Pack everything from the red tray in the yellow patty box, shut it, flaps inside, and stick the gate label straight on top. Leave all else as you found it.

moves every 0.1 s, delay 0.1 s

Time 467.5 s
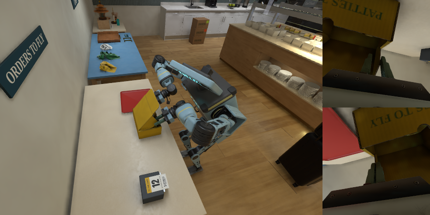C543 R481689467415547475526497404003e500642550 L496688418417549474531502405024e556639361

L516499503502503488500
L516495500499507486500e514501486
L514491496496512485500e519503482
L509486492492518485500e523505479
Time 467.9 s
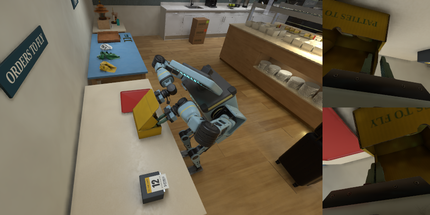C543 R481689467415547475526497404002e500642550 L503687418425563479523496403024e562638355

L505480489489522486500e523507479
L503480487488524486500
L502479487488525487508
L500478489488525487500e510505492
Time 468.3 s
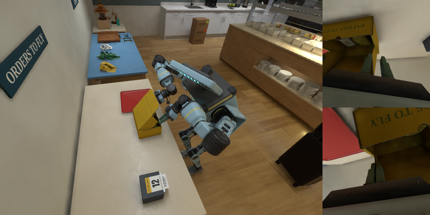C543 R481689467415547475526497404002e500642550 L505678414435575491488478403024e572639347

L496477490488525486516e500505498
L489477492487525486500e493496506
L484476496487525487507e486489514
L479475498488525486500e480487520
